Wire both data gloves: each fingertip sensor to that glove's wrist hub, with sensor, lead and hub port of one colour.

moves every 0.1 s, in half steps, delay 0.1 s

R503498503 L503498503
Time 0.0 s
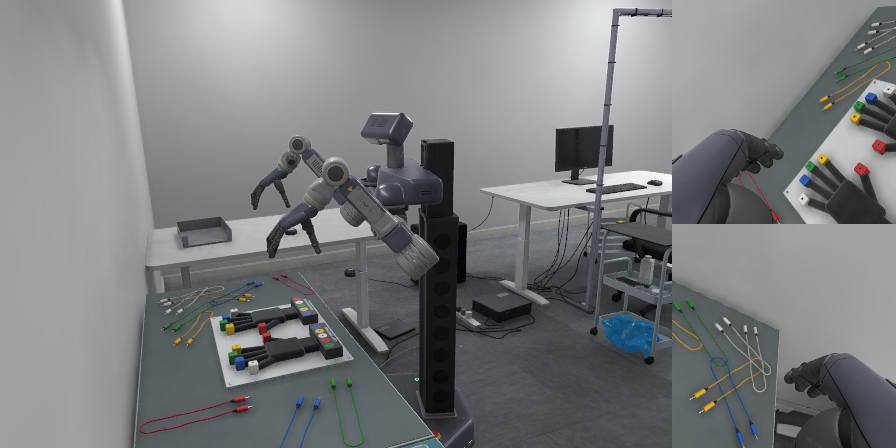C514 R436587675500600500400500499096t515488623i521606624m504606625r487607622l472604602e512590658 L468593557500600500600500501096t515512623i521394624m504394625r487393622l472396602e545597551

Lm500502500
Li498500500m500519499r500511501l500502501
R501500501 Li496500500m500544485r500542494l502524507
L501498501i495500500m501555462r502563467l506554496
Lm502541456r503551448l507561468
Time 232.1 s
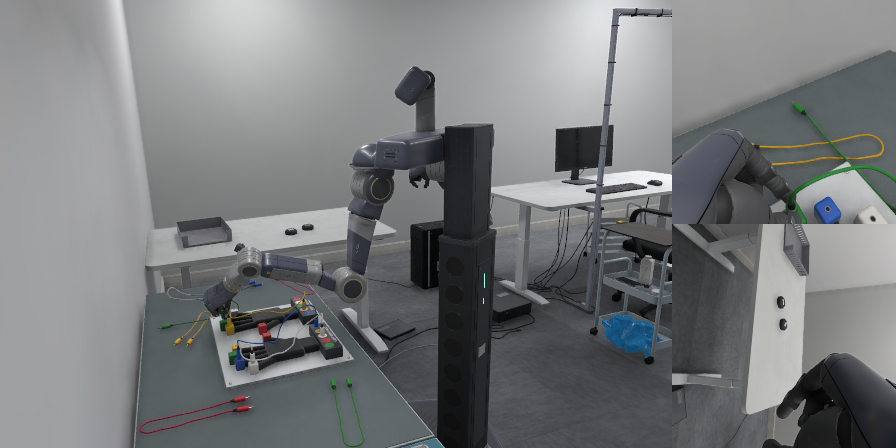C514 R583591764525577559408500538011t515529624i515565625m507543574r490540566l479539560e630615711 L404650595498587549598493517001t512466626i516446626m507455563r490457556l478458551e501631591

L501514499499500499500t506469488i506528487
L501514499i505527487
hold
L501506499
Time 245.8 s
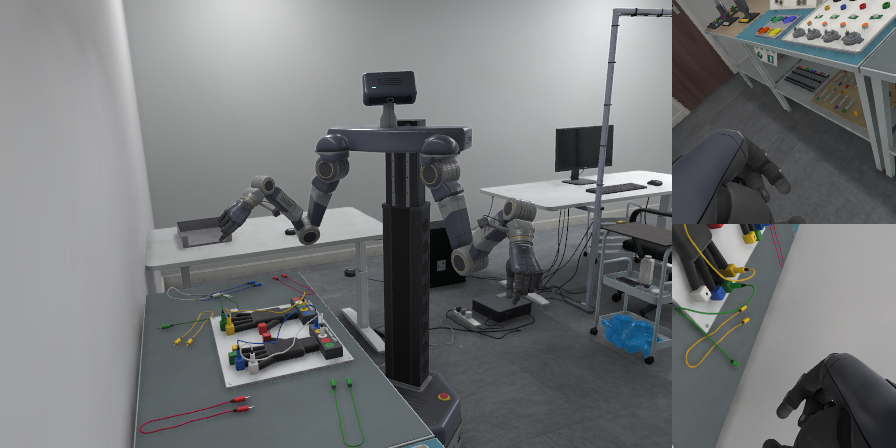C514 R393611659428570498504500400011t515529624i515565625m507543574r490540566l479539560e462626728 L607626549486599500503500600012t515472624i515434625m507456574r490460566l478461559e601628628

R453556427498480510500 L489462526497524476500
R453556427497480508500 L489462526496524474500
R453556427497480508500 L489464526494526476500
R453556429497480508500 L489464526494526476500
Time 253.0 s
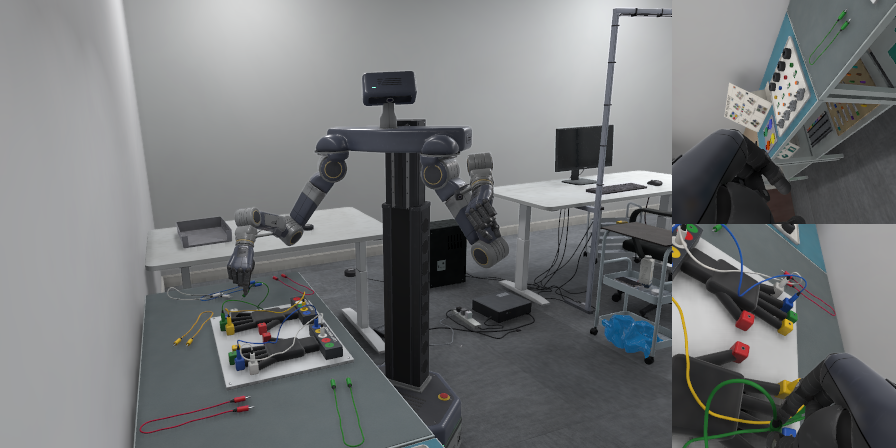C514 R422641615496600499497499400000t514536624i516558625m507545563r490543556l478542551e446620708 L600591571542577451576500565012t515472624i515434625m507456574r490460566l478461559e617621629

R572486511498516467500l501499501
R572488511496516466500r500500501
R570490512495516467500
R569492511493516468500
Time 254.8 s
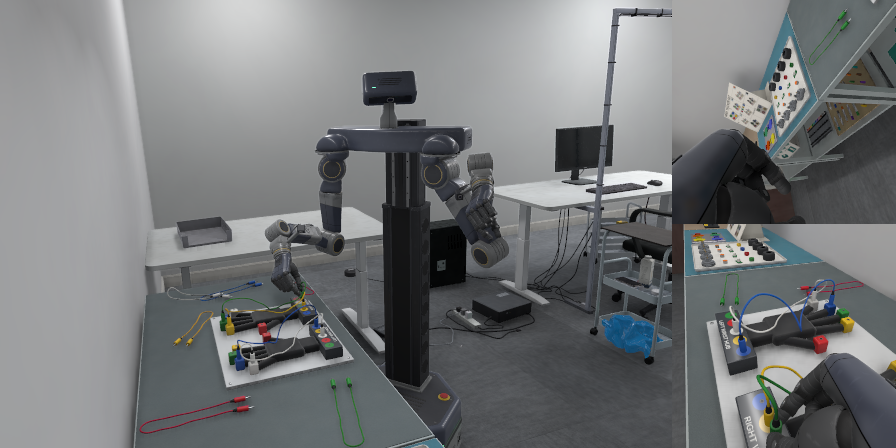C514 R462647619552583481465500406000t514536624i516558626m507544564r490543557l478541552e485634712 L601591571542577451576500565012t515472624i515434625m507456574r490460566l478461559e617621629

R497506505494500503500
R498506504496500501500
R500504503
R499502501499500501500
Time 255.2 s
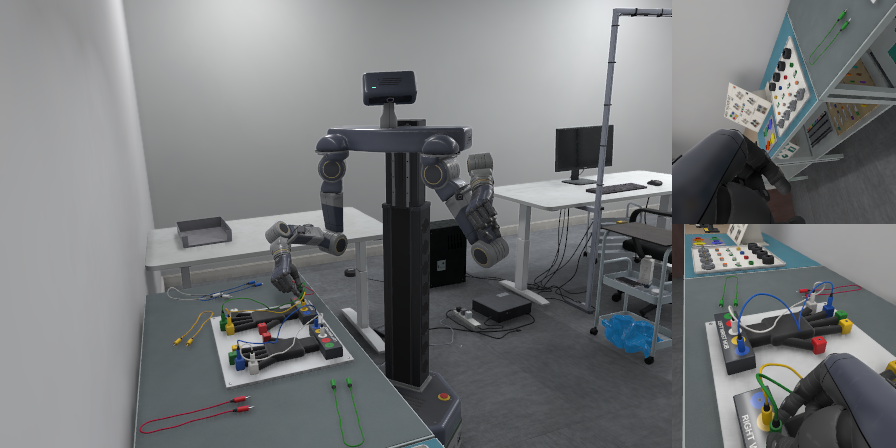C514 R462648619551583478465497406000t514536624i516558626m507544564r490543557l478541552e488634712 L601591571542577451576500565012t515472624i515434625m507456574r490460566l478461559e617621629

hold
R500498503
hold
R500500503t502510497i502490496
R500506503i502489496r500500499
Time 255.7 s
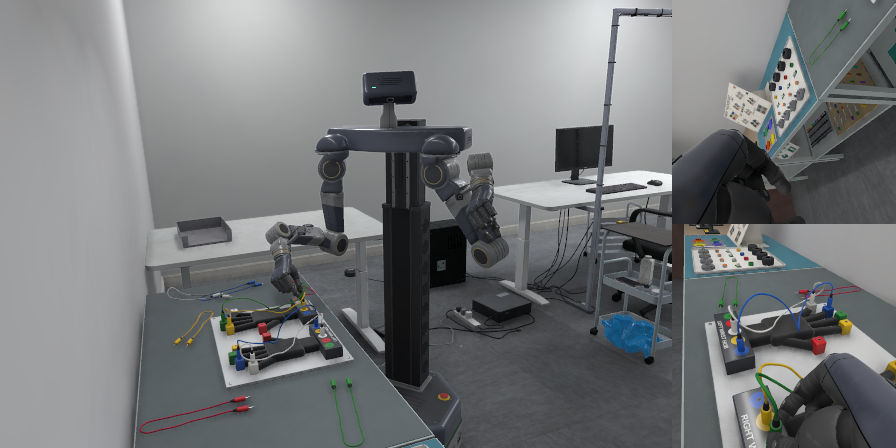C514 R462649619551583478465496406000t514536624i516558626m507544564r490543557l478541552e489634712 L601591571542577451576500565012t515472624i515434625m507456574r490460566l478461559e617621629

R500510503t502511497l500500499
R500510503m500501499
R499508501
R500510500
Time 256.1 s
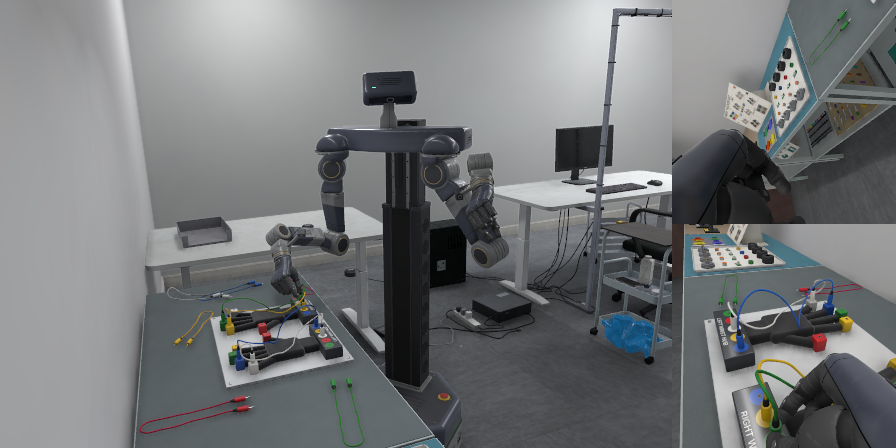C514 R462650619551583478465496406000t514536624i516558625m507544564r490543557l478541551e490635712 L601591571542577451576500565012t515472624i515434625m507456574r490460566l478461559e617621629

R501510501t501513496i502488496l500501500
R501508501t501515495i503485495
Rt501518493i503483493
R500500503t501520492i503480491
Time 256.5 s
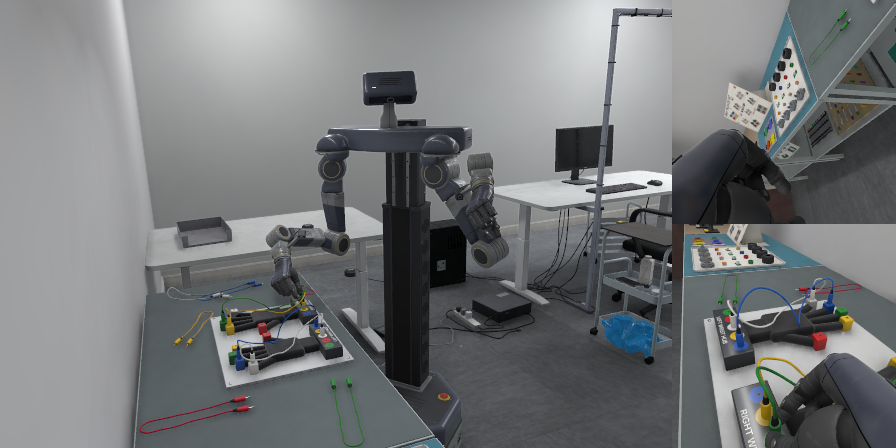C514 R462652619551583478465496406000t516537624i517558625m507545563r490543556l478542551e490635712 L601591571542577451576500565012t515472624i515434625m507456574r490460566l478461559e617621629

R500496503t501522491i502478490
Rt502521492
hold
Rt506521491i500477489
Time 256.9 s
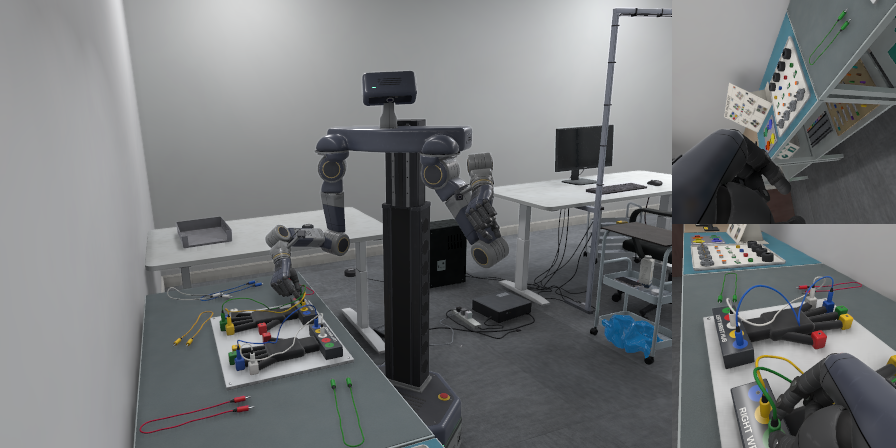C514 R461652620551583478465497406000t513538623i520557626m507545563r490543556l478542551e490635712 L600591571542577451576500565012t515472624i515434625m507456574r490460566l478461559e617621629

hold
R500500500t508529486i503471484
R500506500t508530485i504469483
R500512500t507523491i503477489r500501499
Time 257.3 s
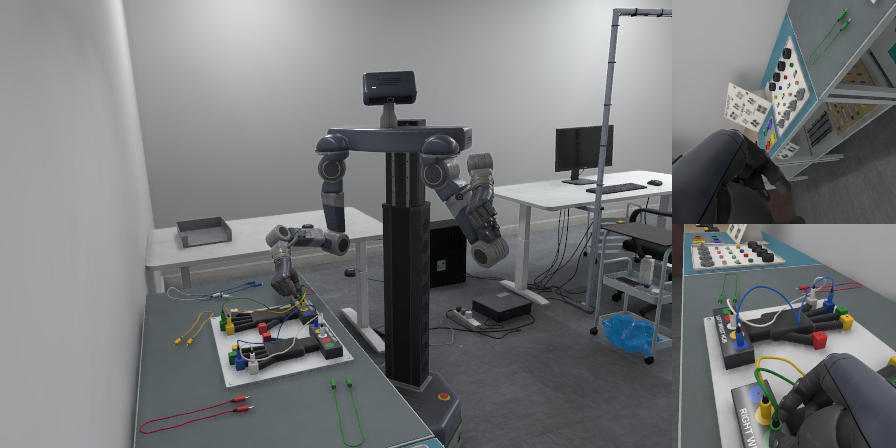C514 R462651619551583478465497406000t513538623i518557625m507545563r490543556l478542551e490635712 L601591571542577451576500565012t515472624i515434625m507456574r490460566l478461559e617621629

R500516500501500501500t506521492i503478490
R501520501t505525489i504474488
R501520501t503529486i505472485
R501520501t502532484i505469482
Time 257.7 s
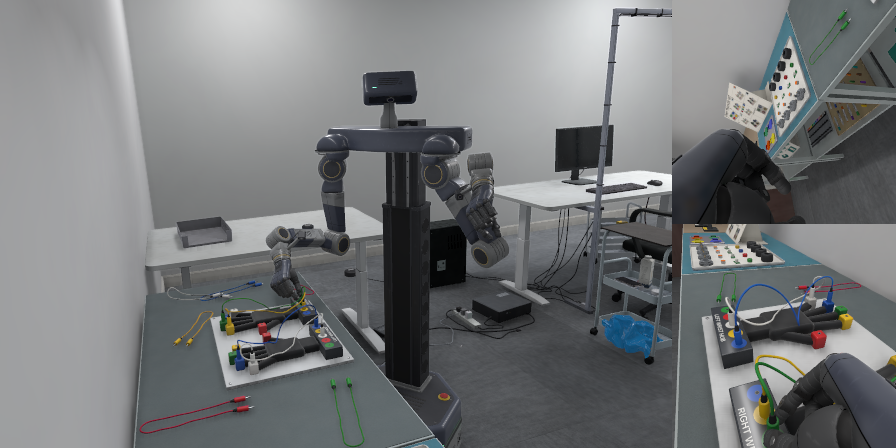C514 R461653619550583477465496406000t518537624i518557625m507545563r490544556l478542551e491634712 L601591571542577451576500565012t515472624i515434625m507456574r490460566l478461559e617621629

R503520500t501533483i506468481
Ri507468482
R506512500
R506508500
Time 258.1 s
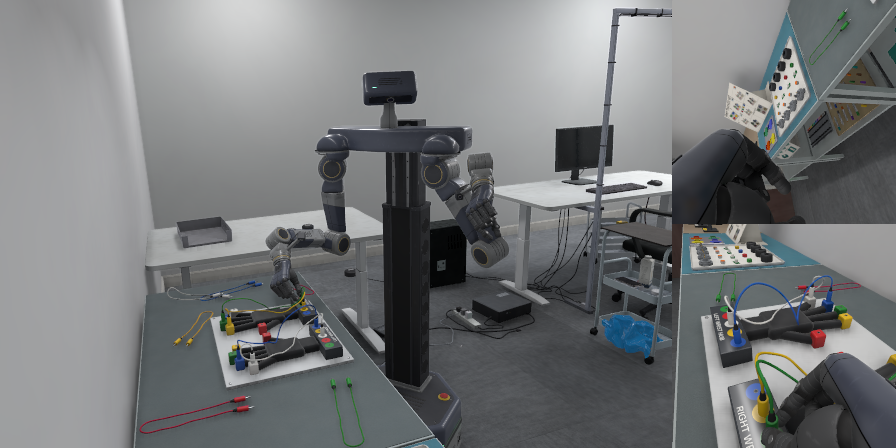C514 R461653619550583477465495406000t521537624i516555624m507545563r490544556l478542551e491634712 L601591572542577451576500565012t515472624i515434625m507456574r490460566l478461559e617621629

R504502502501500499500
R504498502
R504498502
hold
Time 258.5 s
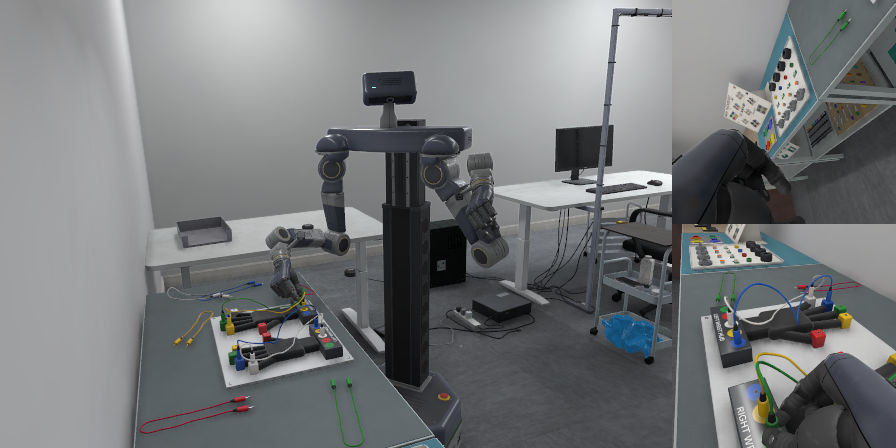C514 R461653619551583477465496406000t520537624i516556625m507545563r490544556l478542551e491635712 L600591571542577451576500565012t515472624i515434625m507456574r490460566l478461559e617621629

hold
R503500503
R501502504
R501508504
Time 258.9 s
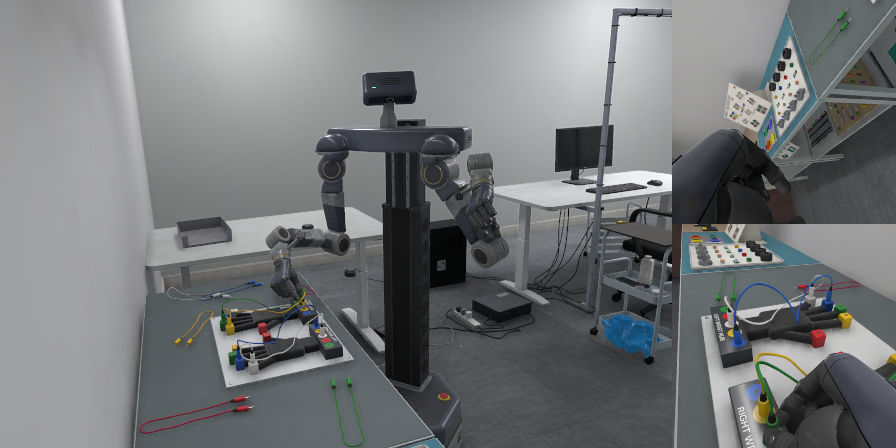C514 R461653619551583478465496406000t519538624i516556625m507545563r490544556l478542551e491635712 L600591571542577451576500565012t515472624i515434625m507456574r490460566l478461559e617621629

R501514504501498501500
R501516504503498500500
R501518504
R503518503
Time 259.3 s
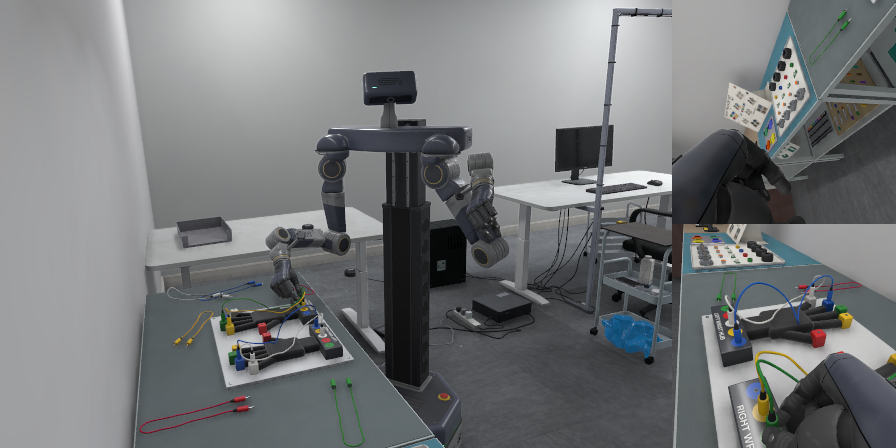C514 R461653619550583478465496406000t520538623i516556625m507545563r490544556l478542551e491634711 L601591571542577451576500566012t515472624i515434625m507456574r490460566l478461559e617621629

hold
R505512503
R506506500
R507500499500500500500
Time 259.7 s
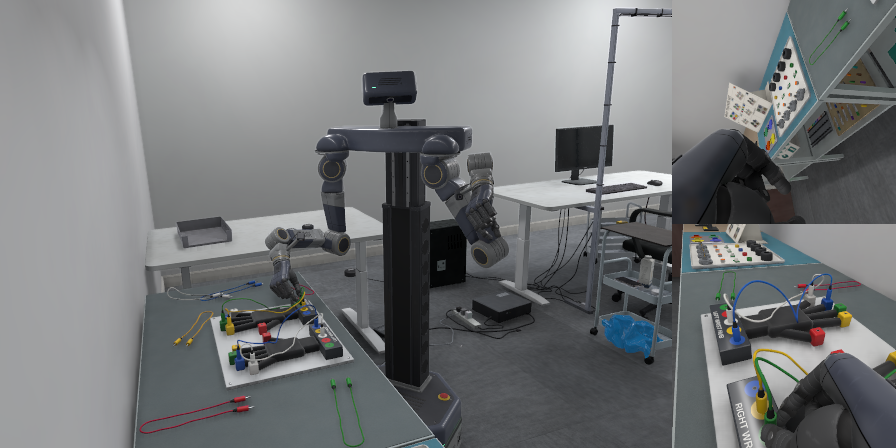C514 R460654620550583478465496406000t522539623i516556625m507545563r490544556l478542551e491635712 L600591571542577451576500565012t515472624i515434625m507456574r490460566l478461559e617621629

R508494500
R508494500
hold
hold
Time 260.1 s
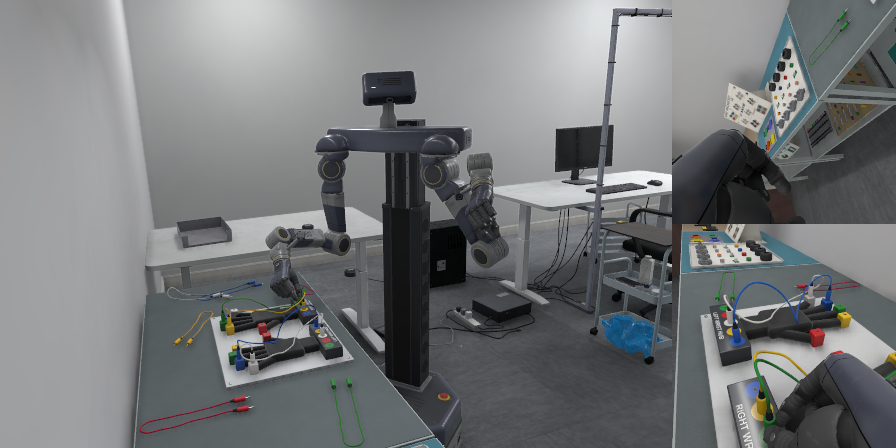C514 R461653620550584478465496406000t520540623i516555624m507545563r490544556l478542551e492635711 L600591571542577451576500565012t515472624i515434625m507456574r490460566l478461559e617621629

R503496500t501523489i505476487
R504498502t502503499i501495498m500500502r500499502l500499501
R504500502500500500500t501489502i499509501m500498504r500498503l500499502
Rt500489502m499498508r500498507l501498505
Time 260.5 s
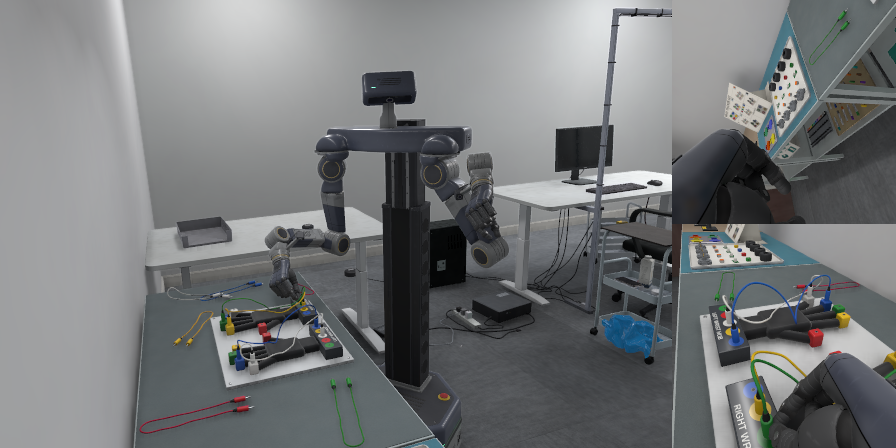C514 R460653620550584478465496406000t516543622i517553624m507545564r490543557l477542552e491635712 L600591571542577451576500565012t515472624i515434625m507456574r490460566l478461559e617621629

Ri499507501m499499504r500499504l501499503
R503498500t499495501i499503501m500500502r500500504
R504488499503500503500m500500502r500500502l500500502
R506478497505500503500m500501503r500500502
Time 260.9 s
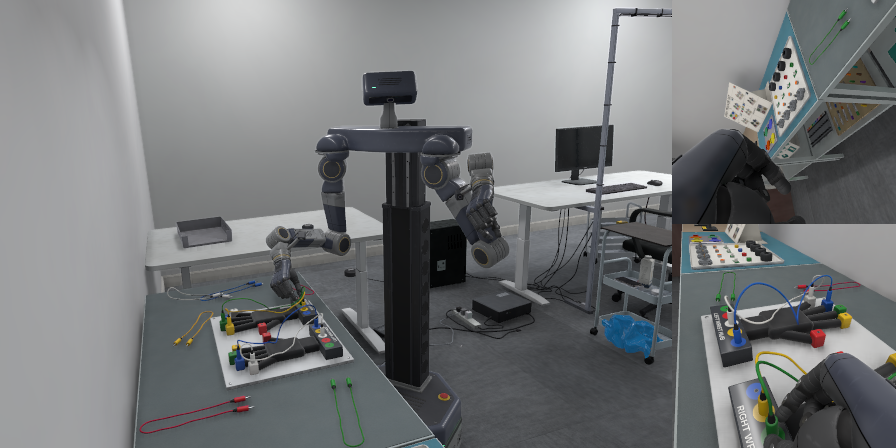C514 R461653619550584478465496406005t516532624i516561625m506544569r490541562l478540555e491635711 L601591571542577451576500566012t515472624i515434625m507456574r490460566l478461559e617621629

R507478499507500502500m500501503r500500502
R507484499505500503500m500500502l500500502
R504492499m500500502
Rr500499501
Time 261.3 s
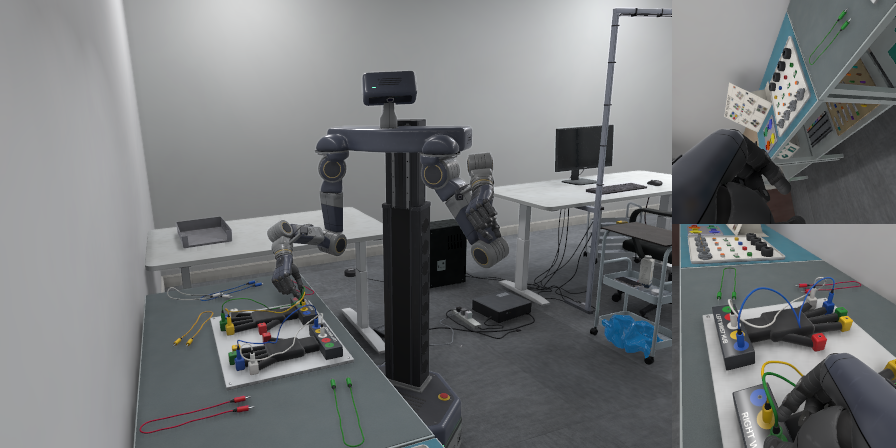C514 R462649619548586482465499406006t515532624i515562625m507544572r490541564l478540557e488634712 L601591571542577451576500565012t515472624i515434625m507456574r490460566l478461559e617621629

R500502503l501500501
Rm500500501r500499501
Rl501499501
Ri500501500
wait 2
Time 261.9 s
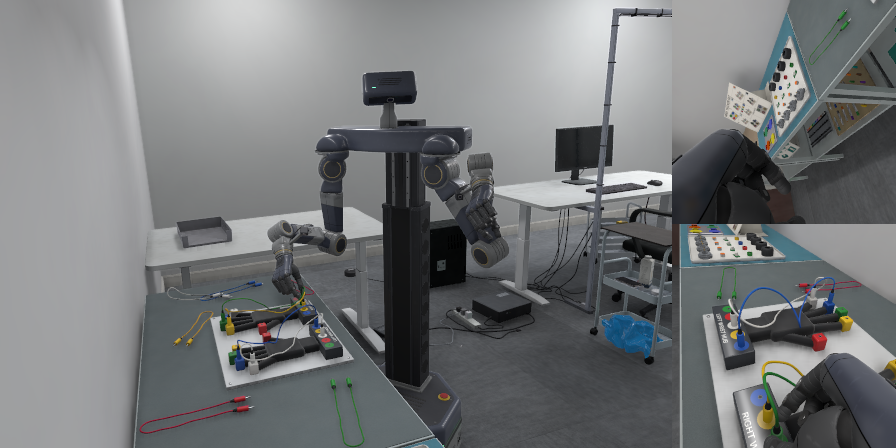C514 R462649619548586482465499406006t515532624i515562625m507544574r490540566l479539560e488634712 L601591571542577451576500565012t515472624i515434625m507456574r490460566l478461559e617621629

R499500501
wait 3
Rt499504500i500496500
R503500503
Rt500504500i501495500
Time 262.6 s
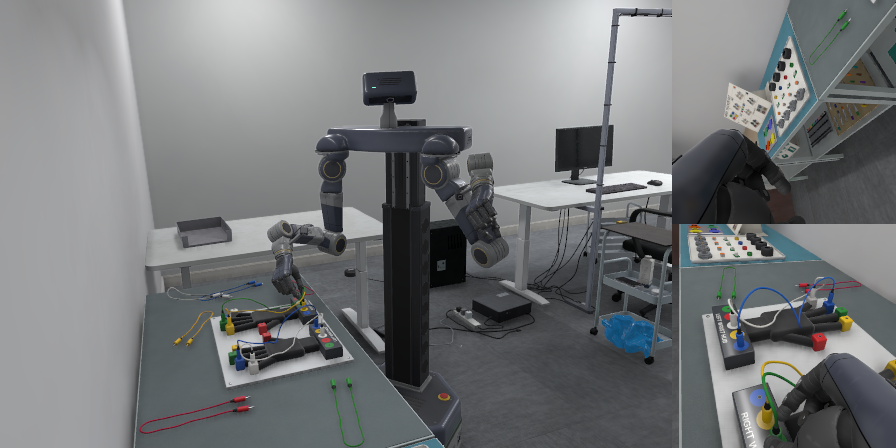C514 R462649619548586482465499406005t515532624i515562625m507544574r490540566l479539560e487634712 L601591571542577451576500565012t515472624i515434625m507456574r490460566l478461559e617621629

Rt500504500i500495500
R500498503i500495500
Rt501500500i500499500
R499502501t501506498i501493497m500499499r500500499l500500499
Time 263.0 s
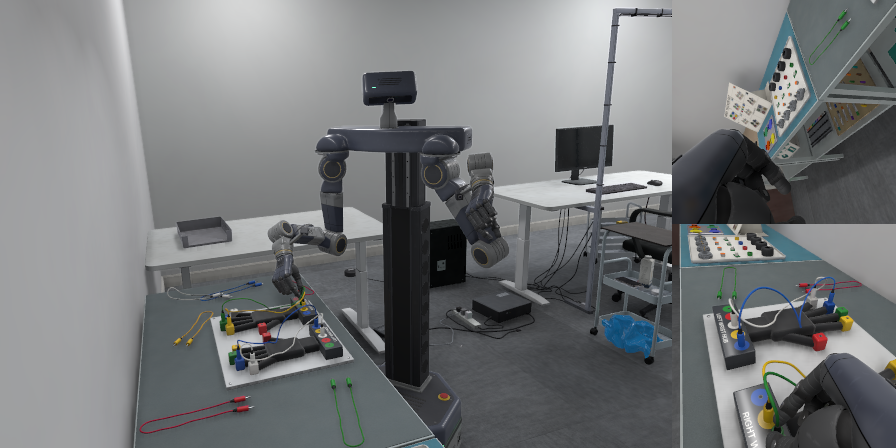C514 R463649619548586482465499406000t515536624i516557626m507544574r490540566l479539560e488634712 L601591571542577451576500565012t515472624i515434625m507456574r490460566l478461559e617621629

R496508501501500499500m500499497r500500498l500500498
R496512501t500508498i501492498m500500497r500500497
R497516503503500500500i501493498m500500497l500500498
R497522503r500501498
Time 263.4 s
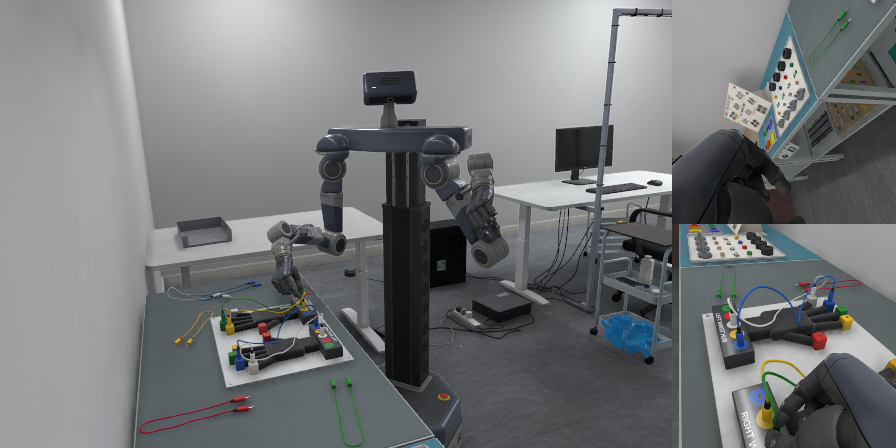C514 R462650619548586482465500406000t516537624i516555625m507543572r490540564l479539558e487634712 L601591571542577451576500565012t515472624i515434625m507456574r490460566l478461559e617621629

R498526504t498507498
R500520503503498500500
R501518501
R501518501
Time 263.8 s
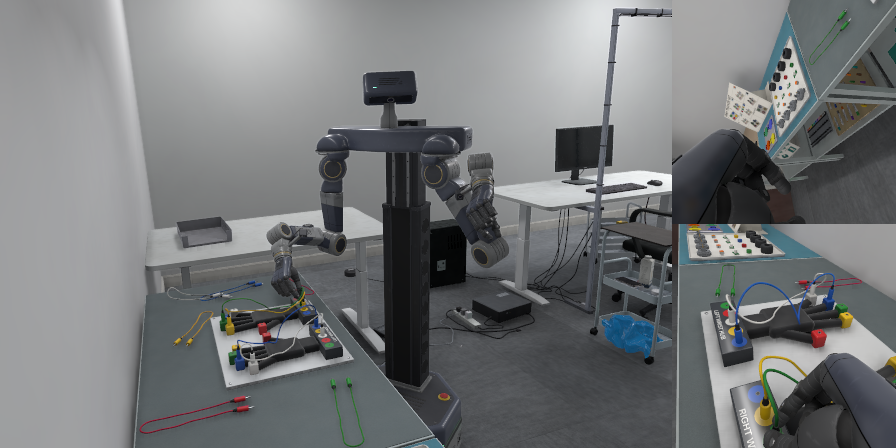C514 R462651619548586482465500406000t517536624i516555625m507543570r490541562l478539557e487634712 L601591571542577451576500565012t515472624i515434625m507456574r490460566l478461559e617621629

hold
hold
R503510503500500500500
R503502503
R501498501
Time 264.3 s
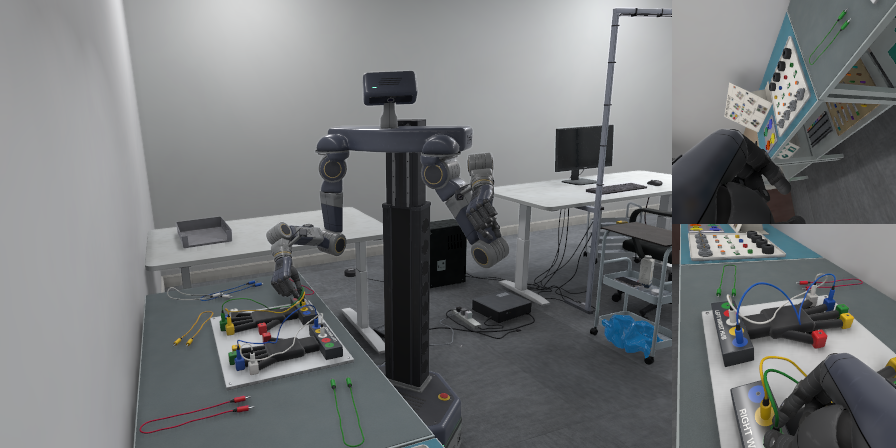C514 R462651619548586482466500406000t517537624i516555625m507543570r490541562l478539557e487634712 L601591571542577451576500565012t515472624i515434625m507456574r490460566l478461559e617621629

R501496501500500500500
R503496503t500508498
hold
R500498503t501509497i501492497m500500498r500500498l500501498
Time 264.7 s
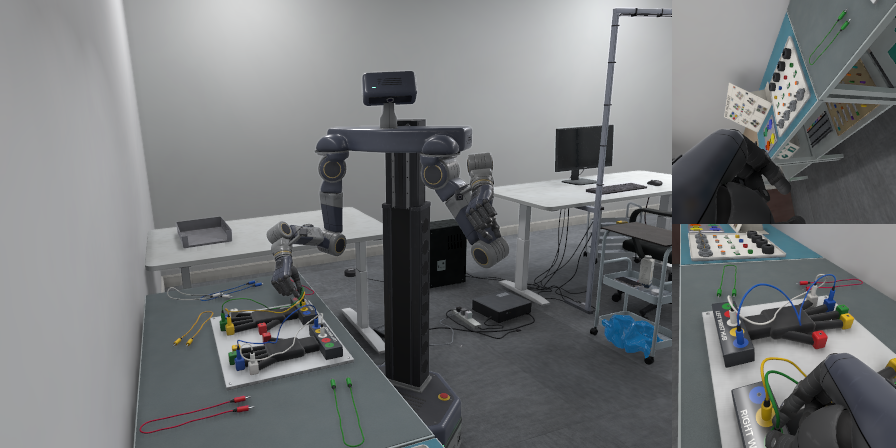C514 R462650619548586482466500406000t516537624i516555625m507543570r490541562l478539557e487635712 L600591571542577452576500565012t515472624i515434625m507456574r490460566l478461559e617621629

Rt502510497i502490497m500500497r500500497l501501498
Rt501508498i501492498m500500498r500500498
Rt500502499i500497499m500500501r500500501l500499501
Rt500499500i500501500m500500502
Rt500498500i500502500m500500502r500500502
Rt500497500i500504500l500500501
Rt500496500i499504500
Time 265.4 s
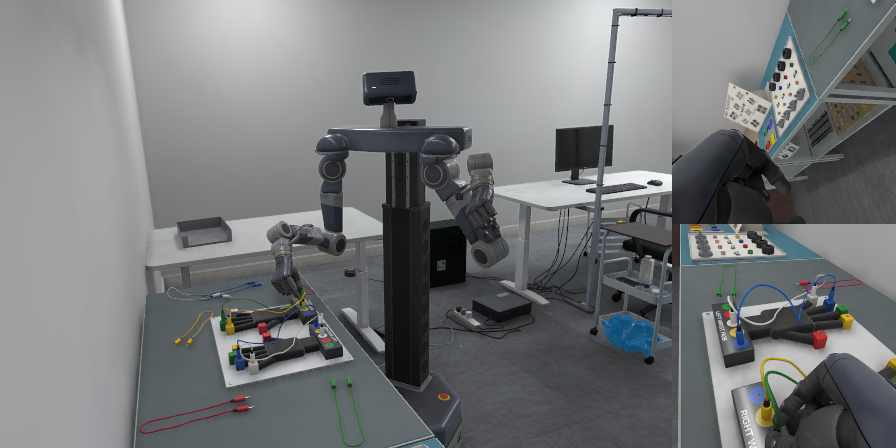C514 R462650619548586482466500406000t516536625i516556626m507543570r490541562l478539556e487634712 L601591571542577451576500565012t515472624i515434625m507456574r490460566l478461559e617621629

Rt500493500i499508500m500500502r500500502l500500502
hold
Rm500500502r500500502
Rm500500502r500500502l501500502
